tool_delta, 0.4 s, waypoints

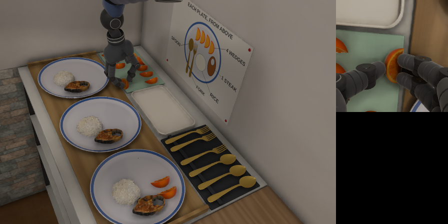R -80 738 1004, 17 98 10, -84 20 -50, 16, tips 0 -21 177, 15 17 178, -15 18 178. Base. Camera 771, 8 66 75, 99 -12 0

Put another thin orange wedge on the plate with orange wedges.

R499502504500501500514t500495500i500509500m500509500 B500500500
